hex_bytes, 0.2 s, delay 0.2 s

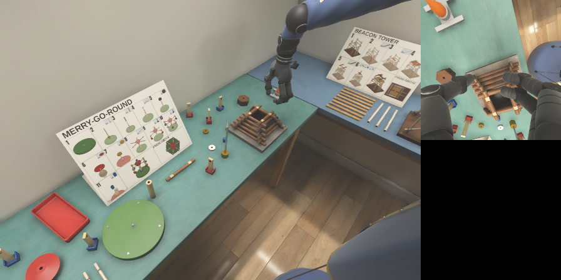R 298 642 884, 0 100 1, 38 1 -93, 55, tips 0 -47 174, 15 31 161, -15 30 161. Base. Camera 783, 1 72 69, 100 -1 0

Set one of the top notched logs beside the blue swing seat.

64B8FB8667FC7FF634C7980083E809800800800800800800800800800
